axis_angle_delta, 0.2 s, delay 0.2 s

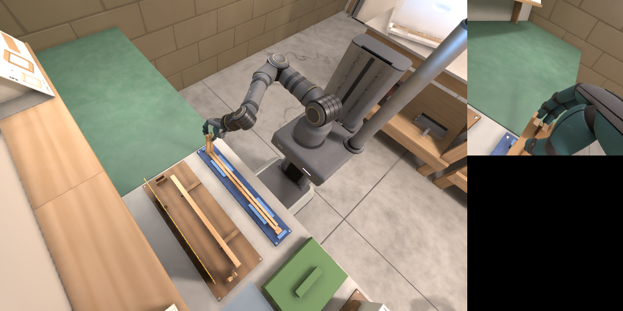R 414 -244 147, 34 -4 -94, -1 -100 3, 28, tips 12 19 104, 20 59 105, 5 60 105. Base. Camera 700 190 892, -36 -35 -87, -77 63 6

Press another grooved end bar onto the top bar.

position: 1.4 2.8 5.0; rotation: -0.32 -0.01 0.95 11.4; gripper: 2.8; thumb: 0.0 0.0 0.0; index: 0.0 0.0 0.0; middle: 0.0 0.1 0.0
base: 0.0 0.0 0.0
